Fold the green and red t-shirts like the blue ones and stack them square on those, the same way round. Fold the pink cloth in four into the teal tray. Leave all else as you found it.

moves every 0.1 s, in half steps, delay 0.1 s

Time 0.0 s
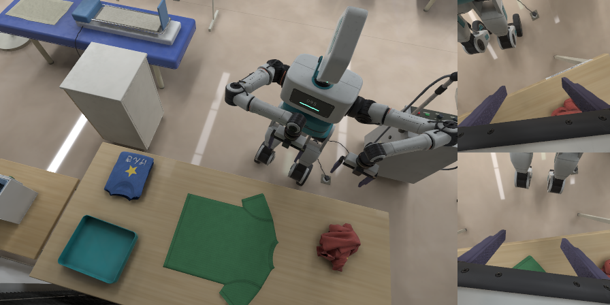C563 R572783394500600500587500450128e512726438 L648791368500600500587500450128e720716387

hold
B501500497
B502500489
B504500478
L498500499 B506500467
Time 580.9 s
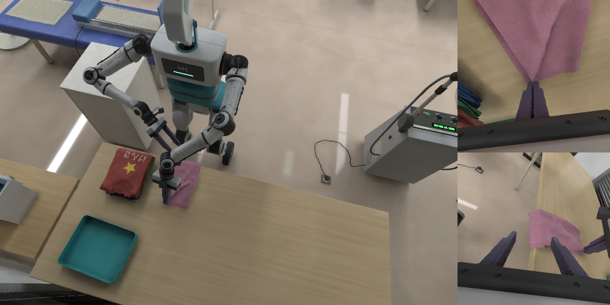C563 R435817416560563451479453414080e332761488 L429825344487588454593495464002e500738406

R501500487496502505472
R501500481493504508500
R499502476489506511460
R497504475489504511460
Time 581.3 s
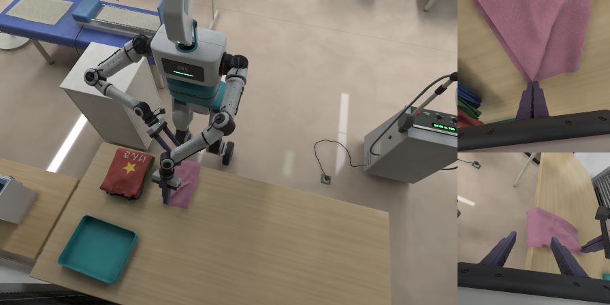C563 R435817412555564446480447417080e334764487 L429825344487588454593495464002e500738406

R497504473489504511460
R497506473490506509500
R499510474491506507460
R497518475490504509460
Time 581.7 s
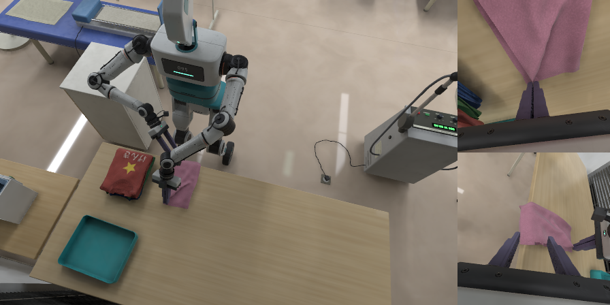C563 R435818407549564440481441422042e337768485 L429825344487588454593495464002e500738406

R499520476490504509460
R499518480493504506500
R499514487494504504500
R498508493
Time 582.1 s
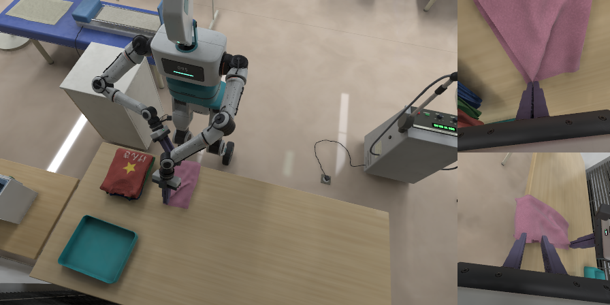C563 R434822402544562435482435426012e340772484 L429825344487588454593495464002e500738406

hold
hold
hold
R500504500
R500508500e504508506
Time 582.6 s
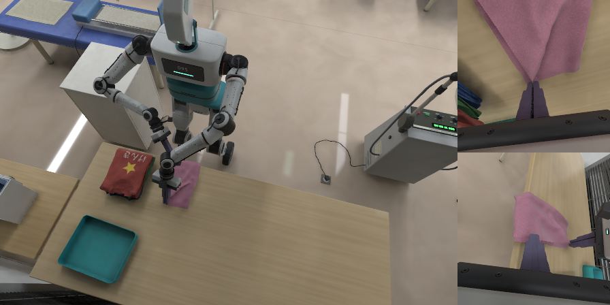C563 R434823402543562434482434427000e341773484 L429825344487588454593495464002e500738406

R502512501e508518512
R502514501e511524515
R501516498e511524517
R501516498e511522515
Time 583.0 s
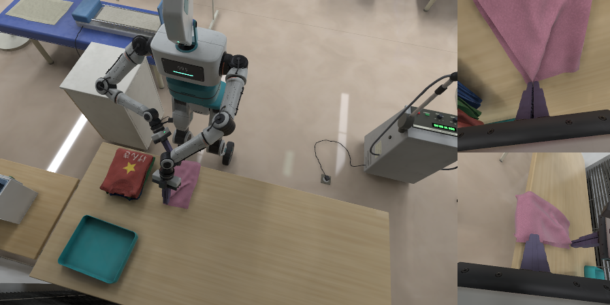C563 R434825402543562434482434427000e343777487 L429825344487588454593495464002e500738406

R502512501e508516512
R502508501e505512508
R500506500e504508506
hold
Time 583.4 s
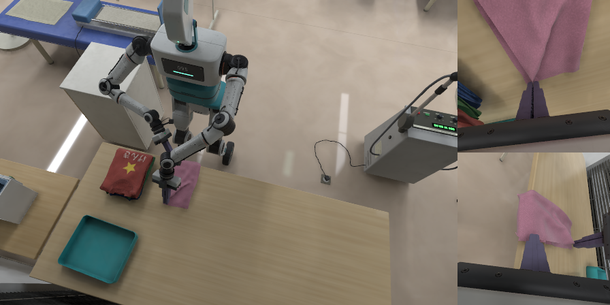C563 R435827402543561434482434427000e344780489 L429825344487588454593495464002e500738406

hold
L499500497
L498500495
L497502490
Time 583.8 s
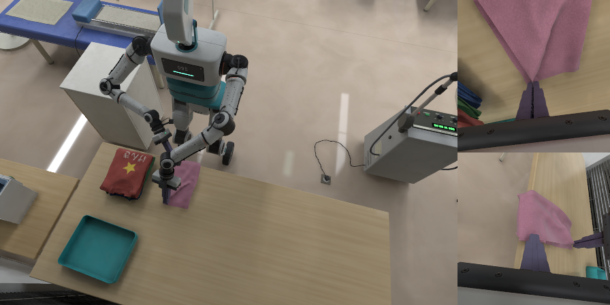C563 R435827402543561434482434427000e344780489 L429825343487588454593495464002e500738406

L496502488
L496500488
L496498488
L495500490
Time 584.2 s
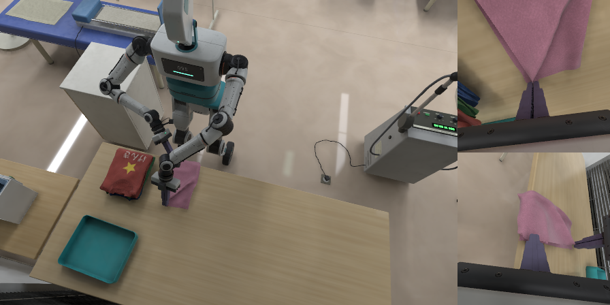C563 R435827402543561434482434427000e344780489 L428825341487588455593495464002e498739407

L495500490
L497500490
L498502493
L498502495
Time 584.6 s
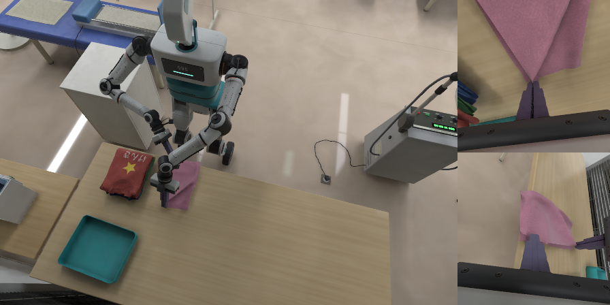C563 R435827402543561434482434427000e344780489 L428825339487588455593495464002e496740407

hold
hold
hold
L501502503
L500506504
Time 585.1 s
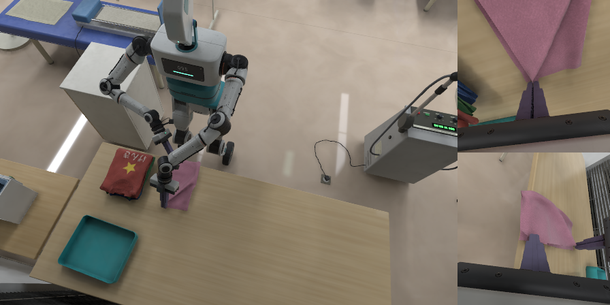C563 R435827402543561434482434427000e344780489 L428826339487588454593495464002e496740407

L499508504
L498508506500500500510
L497504503500500500506
L497500501500500500513
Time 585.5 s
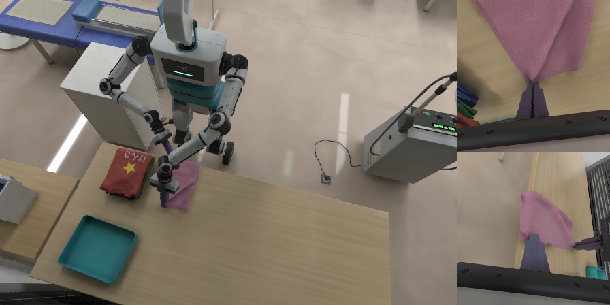C563 R435827402543561434482434427000e344780489 L427827340487588454593495464002e496741408

L495498502
L493498502500500500523
L493498502
L495500502500500500518
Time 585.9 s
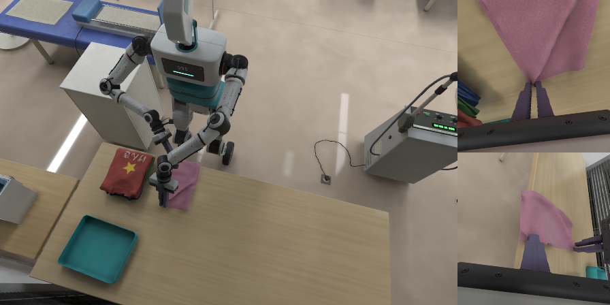C563 R435827402543561434482434427000e344780489 L426826340487588454593495464025e495741408

L495500502
L496498500
L498492499
L500484500500500500505
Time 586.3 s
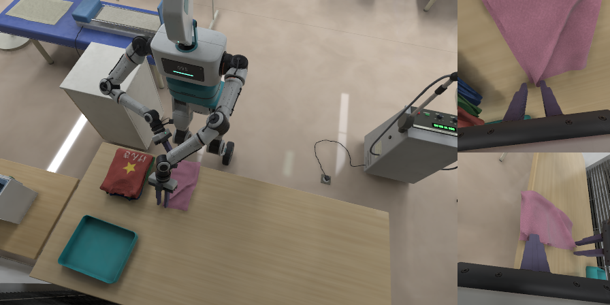C563 R435827402543561434482434427000e344780489 L425826340487588454593495464030e494740408

L502476501
L502472501500500500504
L502476501
L504482501500498500514
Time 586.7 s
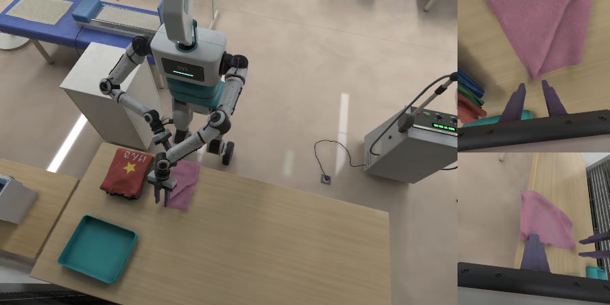C563 R435827402543561434482434427000e344780489 L425820341487588454593495464039e496737407

L511490500499494502500
L522496500499492504515
L535498498499492504500
L542498497499492504507
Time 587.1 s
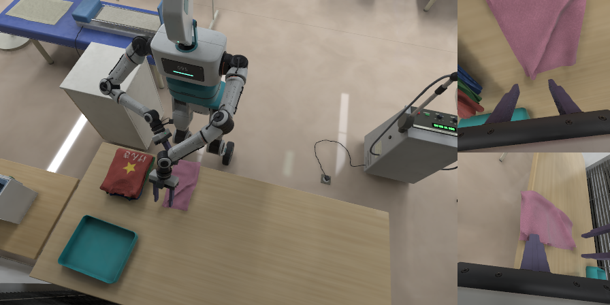C563 R435827402543561434482434427000e344780489 L430818341488587452595496469068e501735406

L537500497499494504500
L529502498499496502500
L515500499
L504500500500498500500
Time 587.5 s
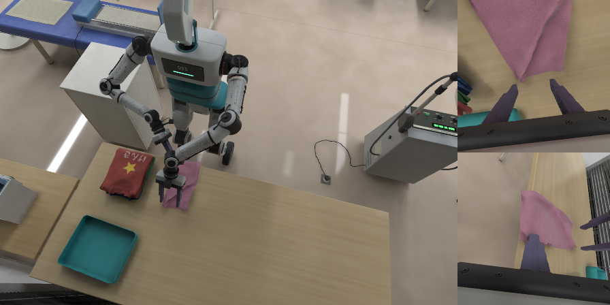C563 R435827402543561434482434427000e344780489 L436818341488587451596498472075e507733405

hold
hold
L503510503500504500500
L503518508502506501500
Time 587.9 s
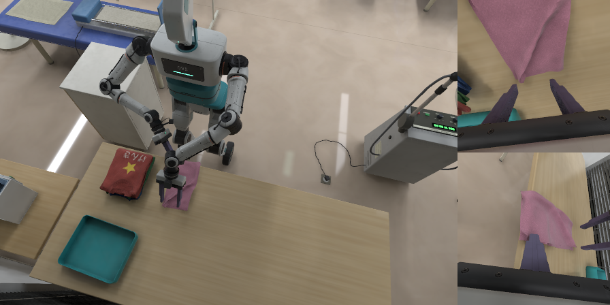C563 R435827402543561434482434427000e344780489 L436819341488586451596498472075e508734405

L504526512501510503500
L502530516501512503500
L503530510501510503500
L499524504501508503500
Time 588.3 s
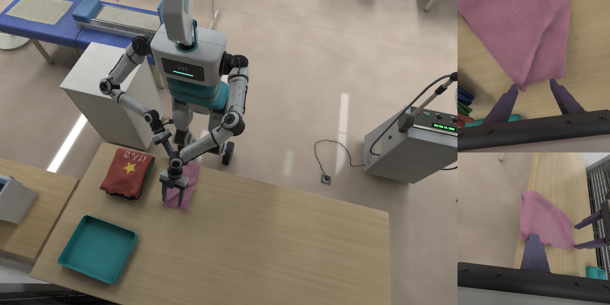C563 R435827402543561434482434427000e344780489 L437825343482587453594500465075e511736405

L500520500
L500516500
L500512500
L500506500500500500497
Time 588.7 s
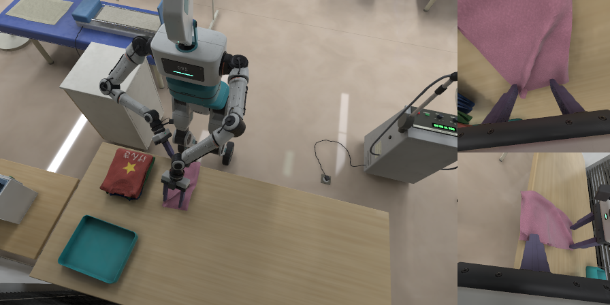C563 R435827402543561434482434427000e344780489 L437828343481587454593501463075e511738405

L500504500500500500509
hold
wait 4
L500504500501500498505
hold
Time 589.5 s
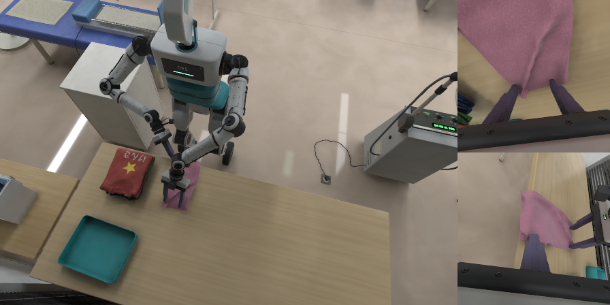C563 R435827402543561434482434427000e344780489 L437828343481586453593500463079e511738405

L503504499500500500505
hold
L505504498500500500506
L508504497
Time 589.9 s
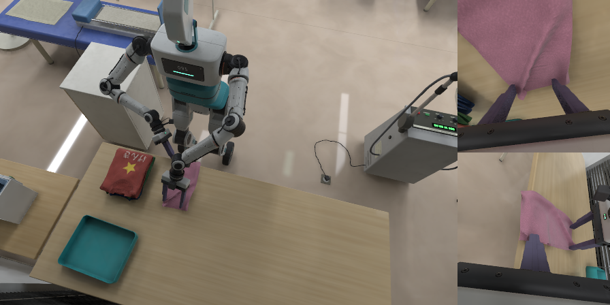C563 R435827402543561434482434427000e344780489 L437828343481586453593500463089e511738405

L508504497501500498505
L508504497
L508504497500498500505
L510504497
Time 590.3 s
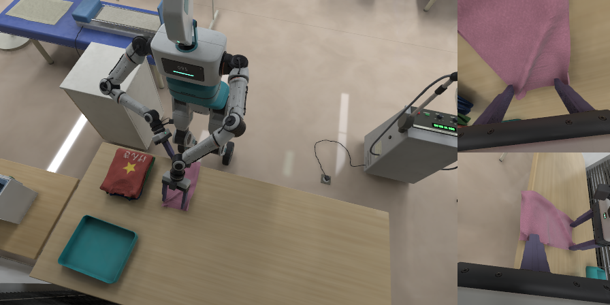C563 R435827402543561434482434427000e344780489 L438828343481586453593500463099e512738405

L508504497501500498505
L508504497
L507504498
L508504497
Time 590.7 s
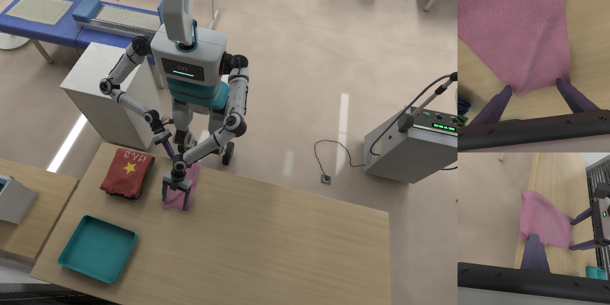C563 R435827402543561434482434427000e344780489 L439828342481586453593500463104e513738405

L507504498
hold
hold
hold
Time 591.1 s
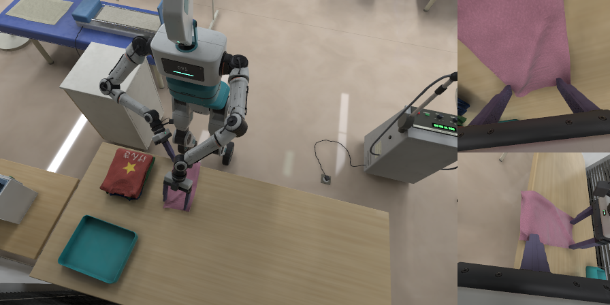C563 R435827402543561434482434427000e344780489 L440828342481586453593500463104e513738405

R496498500 L503498499
R492490503 L503490499
R490480505 L502480501
R490474505500500500510 L500472504501498503497
R492476505498498499507 L502470507505494508500
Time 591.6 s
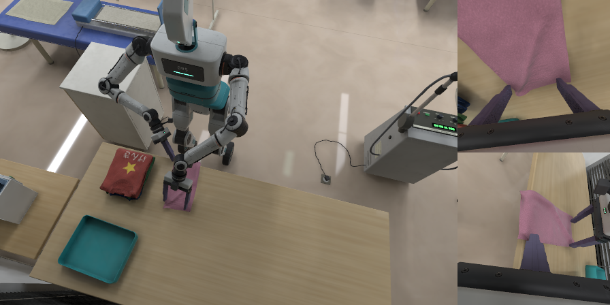C563 R433824402543562434482434427000e342778489 L441825343481587454593500464104e515736404

R497480507499496497512 L504470512511488517494
R499484508497496497500 L510470523515484523500
R501486509497496497518 L518466532516482525496
R504488512497496497500 L525464542518482526500e572480508
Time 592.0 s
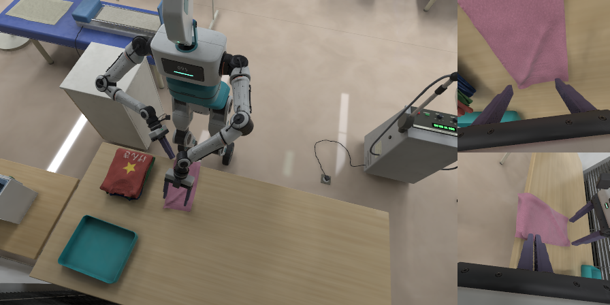C563 R432820404545560434483434427010e340775491 L442819346474587459595515473094e525733405

R503488514498496495506 L529464548517482528497
R503488514498496495500 L533468553518482526500
R505490515497496497507 L533470558518482526496
R503494514497496497500 L533474558518480526500
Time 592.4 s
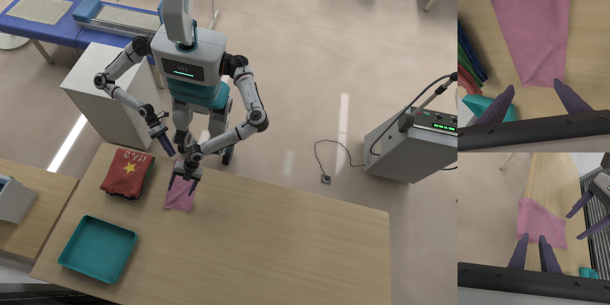C563 R433817407550557434483433428031e338774494 L450810359460585466592539492087e543730409

R503494514497496497506 L533480558518480526500
R505494515497496497500e499506519 L529488558518482526500
R505498515499498497505e502512522 L524494554518482526495
R504500512499498497500e503510520 L520498553518482526500
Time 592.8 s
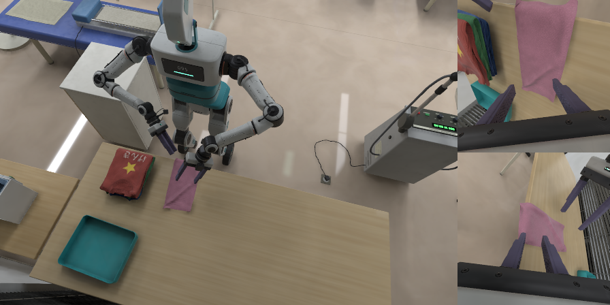C563 R434816410553555435483432429042e337775498 L456807370450581469583555509082e559733417

R505500510497498497505e502508518 L519500552518484526500
R504500512e502510518 L519504552518484526500
R504500512498498499505e504510519 L520506553520482525495
R505502510498498499500e505512519 L520508553520482525500
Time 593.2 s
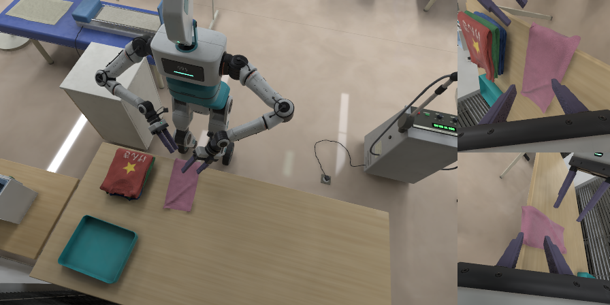C563 R435816413554553435483431430052e338777502 L460807381439574472568568527077e570736427

R505502510496498499505e506510517 L519510552518482526500
R506502511496498499500e504510517 L518516554518482526500
R506502511498498499505e506510517 L518518554518482526496
R506504511499498497500e506512517 L518522554518484526500
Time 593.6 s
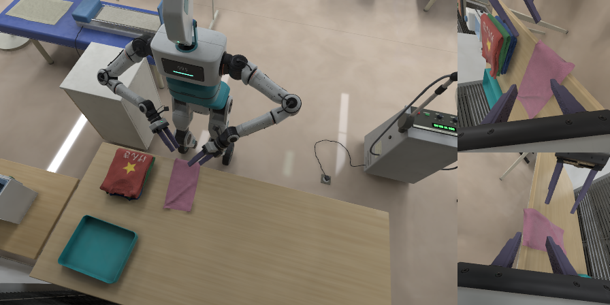C563 R436817415556551434483430431062e339779506 L464809393429564472549574546073e579740438

R505506508496498499505e506510517 L518524554518484526500
R503506508e506508513 L513520544516486521500
R504504506e505506510 L509516533511490515500
R503504503e505508508 L506516528508492512500
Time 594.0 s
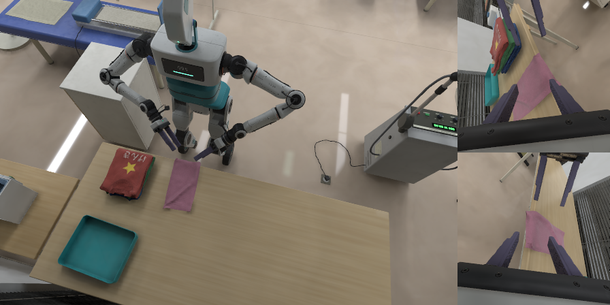C563 R437818417557549434484428432067e340781509 L468814403422555470530575559073e584744447

R503504503499498497503e503506508 L507518526509492510497
R502504505e503504510 L505516526509494510500
R500504504e503504508 L505514521507494509500
R503502503e506506507 L505514519505494508500
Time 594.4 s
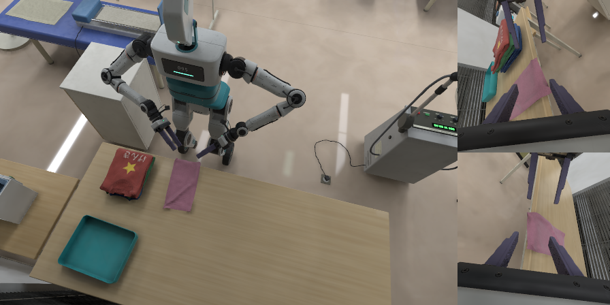C563 R438818418558548435483428432070e341782511 L469817408419550470521573565070e586748453

L507512516504496506500
hold
R500502500
hold
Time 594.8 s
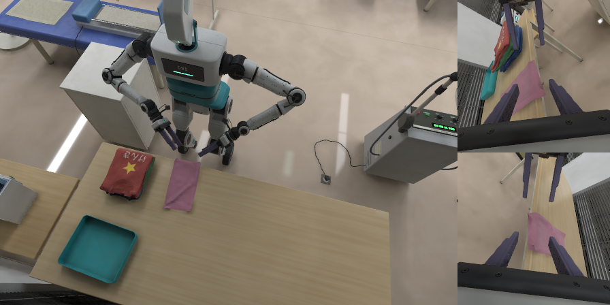C563 R438819418558548435483428432070e341783511 L470818411418548469517572567070e587750456

R500500500 L499502502
hold
hold
R503506499495500502500e517518517 L493506502496498500500
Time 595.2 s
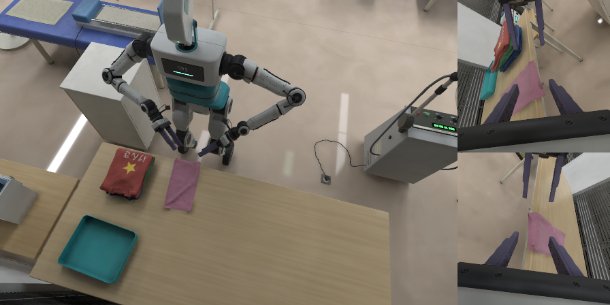C563 R438819418558548435483428432070e341783511 L470819411418548469517572567070e587751457

R506514496488500504497e535536537 L489516500489494500497
R507520494483502506500e561554560 L490526498482490502500
R505524491479504509500e583562575 L491530495478486500500
R504526489479506511496e592554574 L492530493475484499500
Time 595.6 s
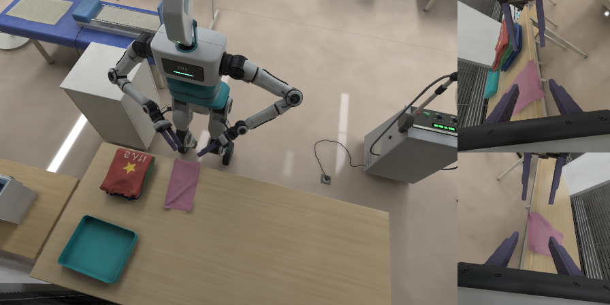C563 R439822417556544430486422439067e353793522 L468823410419544460513578561069e584767470

R504524489476506512495e587540563 L493528495475484499495
R505520487476504512500e577530551 L491524496475484499500
R503518486477504510500e567524538 L491520496475486499500
R501514485479506511500e558516529 L491514495477486500500
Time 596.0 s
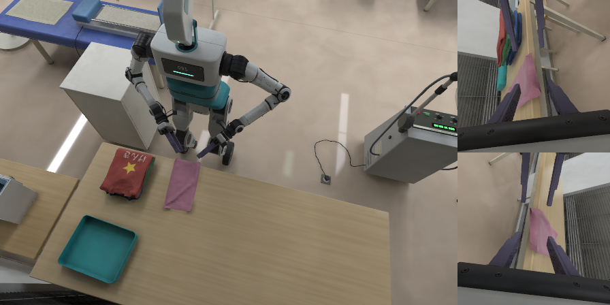C563 R440827415551535421491411454062e370800533 L466828409425535444507588546062e572784493

R503510486479506511500e548512521 L491508495477486500500
R504504484478504507500e541510511 L490506492477488500500
R502502479481504505500 L489504485478492500500
R499502474481506504500 L487500473482494502500
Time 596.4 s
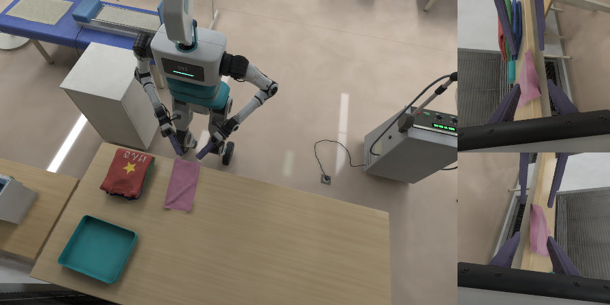C563 R441829411546525415496405470062e378802536 L464830408431525432504595530062e560791505

R498500471483506504500 L485500466482496502500
R499498476486504503500 L487498472485496501500
R496498481490504503500 L492498477489496500500
R499500491495502502500 L496498488
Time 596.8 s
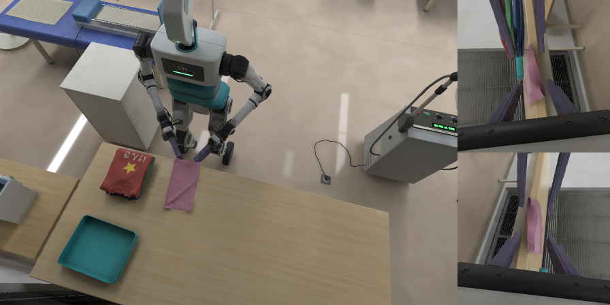C563 R440829406542516411497402481062e382804533 L461830402434515427502598519062e553795503

hold
R500500500 L500500500
hold
hold
R500494500 L500496500
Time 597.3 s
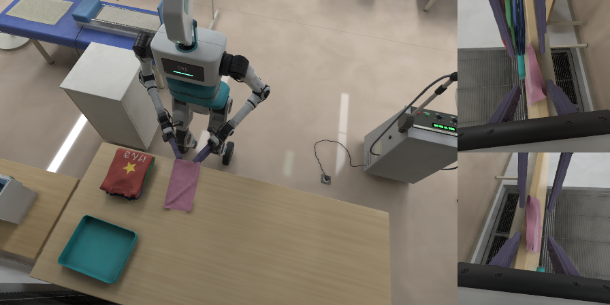C563 R440829405541515410498402483062e382804533 L461830401434514426502598517062e553796503

R500490500 L500490500e508496495
R500484500 L500484500e510496495
R500480500 L500478500e506496502
R499480502e509500510 L501476503e503496510
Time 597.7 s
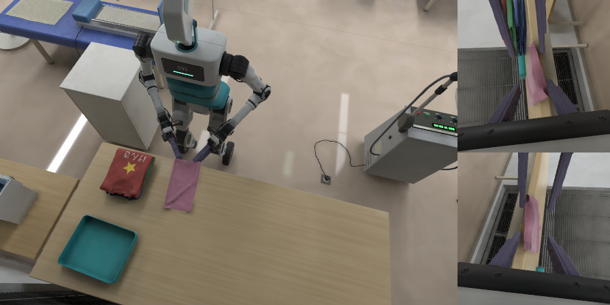C563 R440826405541515410498402483062e382804534 L461828401434515426502598518062e555795503

R500484504e513500511 L502476505
R501484503 L502476505
R501482503 L500478504
R500480500 L500478500
